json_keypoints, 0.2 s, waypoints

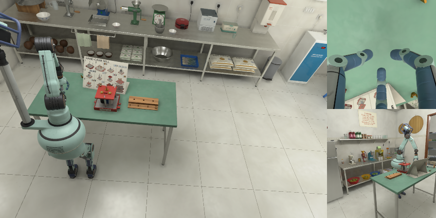R 326 88 107, 3 -1 -100, 96 29 2, 36, tips 0 -26 147, 22 13 146, -23 13 147. Base. Camera -1085 -600 1437, 68 -11 -73, -4 -99 11
{"arm": {"points": [322.8, 89.0, 226.6, 299.1, 80.1, 106.1, 352.6, 96.5, 107.3], "thumb": [0.0, -25.9, 146.7], "index": [22.4, 13.3, 146.3], "middle": [-22.6, 12.9, 146.7]}, "base": [0.0, 0.0, 0.000]}

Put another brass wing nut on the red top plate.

{"arm": {"points": [315.0, 145.9, 203.7, 288.9, 138.7, 83.4, 343.1, 153.8, 83.9], "thumb": [0.0, -26.6, 146.8], "index": [22.6, 13.5, 146.4], "middle": [-22.4, 12.7, 146.2]}, "base": [0.5, 0.6, 0.000]}
